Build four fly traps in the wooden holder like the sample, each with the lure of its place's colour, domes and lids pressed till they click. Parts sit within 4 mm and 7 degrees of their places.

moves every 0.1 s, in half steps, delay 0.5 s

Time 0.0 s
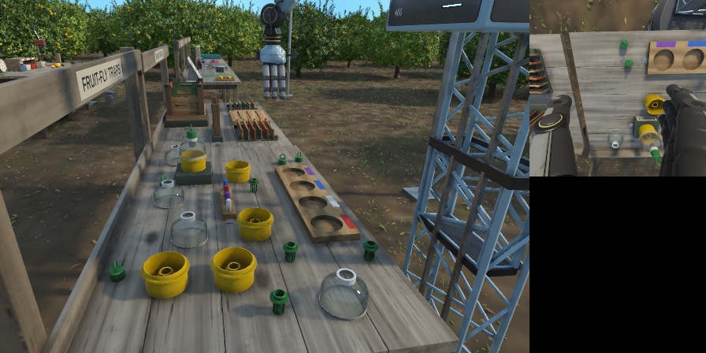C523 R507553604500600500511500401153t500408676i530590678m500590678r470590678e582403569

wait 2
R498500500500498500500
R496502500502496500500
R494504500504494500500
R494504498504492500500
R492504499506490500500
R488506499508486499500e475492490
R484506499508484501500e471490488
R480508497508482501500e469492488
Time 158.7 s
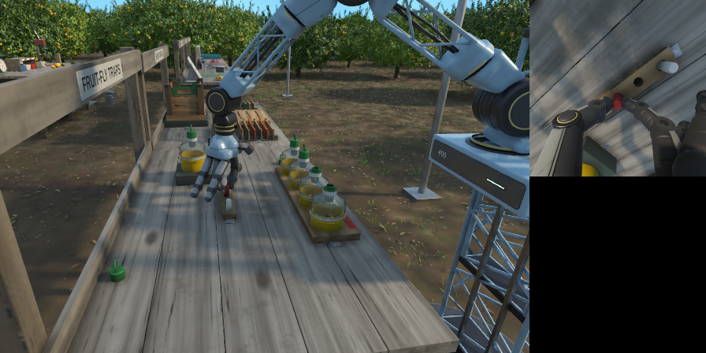C523 R470614502500600500448500415013t500481676i530625657m500517679r470619662e551469470

R541418477i500492506r500498501e551432477
R564422464i500492505e564422470
R579430457i500492505r500501499e572422469
R589442452498500498500i500492505e576424471
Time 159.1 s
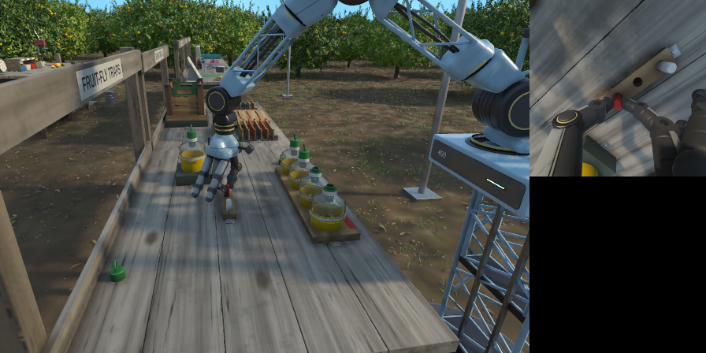C523 R470611501500600500448500415011t500481676i530619662m500516678r470613667e553466469

R593446450i500492505
R595454446i500492504r500504497
R597458446
R599462446498500500500i500496502r500504497
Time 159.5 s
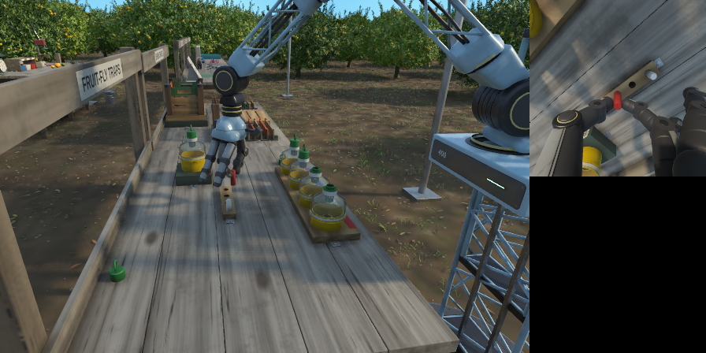C523 R480596496499600500448499415011t500481676i530609669m500516678r470605672e566450464

R599466446i500496502
R599470446
R599472444
R601476445
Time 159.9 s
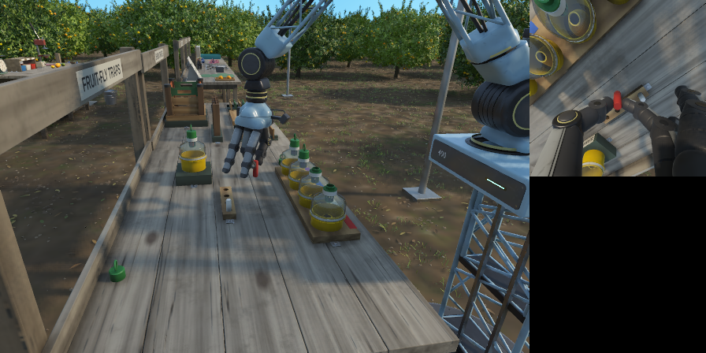C523 R499585485499600499448499415011t500481676i530599674m500516678r470603673e583436459

R601482445
R593490450498500498500
R579498455
R556508468
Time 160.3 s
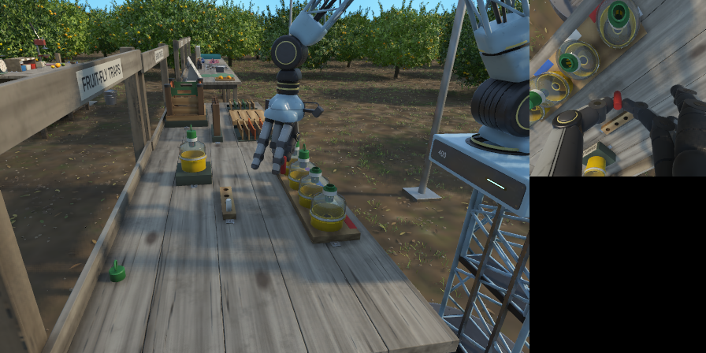C523 R520578474498600499448498415011t500481676i530595676m500516678r470602674e602425456

R535516480
R515514491
hold
hold
